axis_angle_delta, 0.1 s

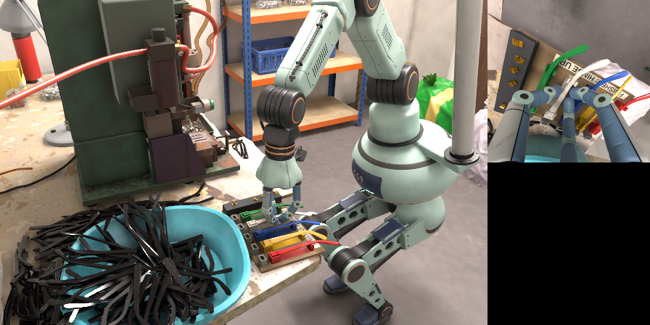R 491 259 30, 4 4 -100, 1 100 4, 11, tips 0 -21 146, 9 5 147, -9 5 146. Base. Camera 848 926 593, -34 -80 -49, -92 40 -3

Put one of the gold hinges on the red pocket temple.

position: 0.0 0.1 1.3; gripper: 1.2; thumb: 0.0 0.0 0.0; index: 0.0 0.0 0.0; middle: 0.0 0.0 0.0
base: 0.0 0.0 0.0
